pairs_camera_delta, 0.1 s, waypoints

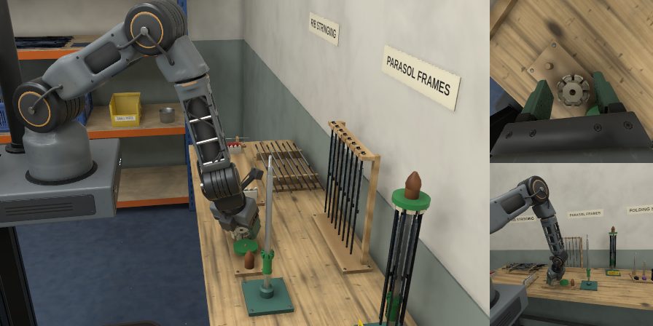R -7 153 1161, 22 61 76, 89 19 -42, 62. Camera 654, 0 -91 -41

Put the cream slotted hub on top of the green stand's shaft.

position x=+0 y=+7 z=+3 rotation rx=+0.6 ry=+0.4 rz=-0.2
